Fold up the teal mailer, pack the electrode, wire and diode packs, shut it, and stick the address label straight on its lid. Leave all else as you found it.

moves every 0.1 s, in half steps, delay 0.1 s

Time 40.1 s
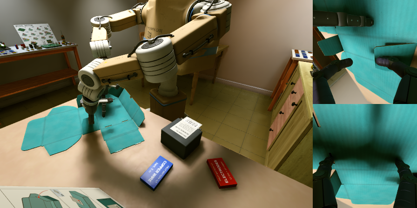C533 R428615414478597488547500412126t500426646i500573646e429524467 L424605386460581542533556423043t500529631i500470631e503530344

Rt500509503i500494503 L514492453480496487500t500499500i500505500
L510508452483496489500t500493500i500505500
L507518454483496492500t500494500i500505500
Rt500508503i500494502 L506520456483498492500i500505500
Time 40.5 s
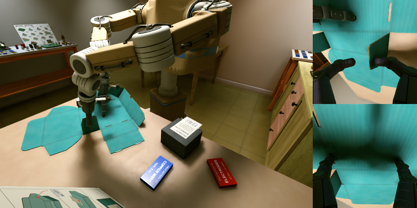C533 R428615414478597488547500412126t500426646i500574647e429524467 L427604375466590529539541418033t500525630i500475631e501523344

L505514466484498493500t500498500i500505500
L505506480489498495500t500498500i500505500
Rt500507503 L504500490491498495500t500498500i500505500
Rt500507502i500495502 L504500493493498496500t500497500i500505500
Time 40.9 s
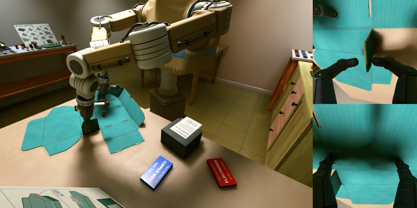C533 R428615414478597488547500412126t500426646i500574647e429524467 L428607368470593520542531415024t500522630i500481631e499522346

L504500493493498496500t500496500i500505500
L504500493493498496500t500496500i500505500
Lt500496500i500505500
Rt500506502 Lt500496500i500505500
